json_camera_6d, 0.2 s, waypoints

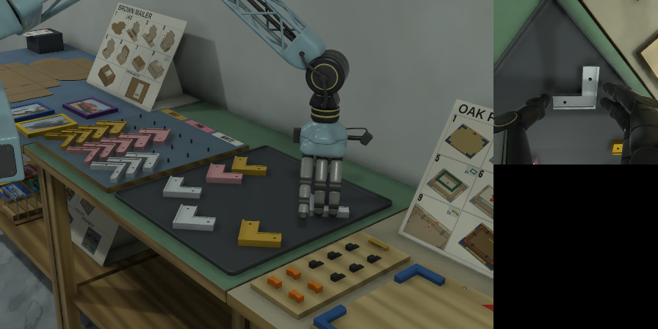R 162 67 1495, -2 93 37, -14 37 -92, 89, tips 0 -57 176, 30 55 178, 0 55 178, -30 125 157. Base. Camera 693, 1 -92 -40
{"arm": {"position": [0.162, 0.067, 1.495], "rotation": [0.991, 0.065, -0.121, -0.137, 0.366, -0.921], "gripper": 0.089, "thumb": [0.000, -0.057, 0.176], "index": [0.030, 0.055, 0.178], "middle": [0.000, 0.055, 0.178], "ring": [-0.030, 0.125, 0.157]}, "base": [0.000, 0.000, 0.000]}

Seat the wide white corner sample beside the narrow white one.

{"arm": {"position": [0.162, 0.075, 1.499], "rotation": [0.990, 0.064, -0.122, -0.137, 0.367, -0.920], "gripper": 0.090, "thumb": [0.000, -0.057, 0.176], "index": [0.030, 0.055, 0.178], "middle": [0.000, 0.055, 0.178], "ring": [-0.030, 0.125, 0.157]}, "base": [0.000, 0.000, 0.000]}
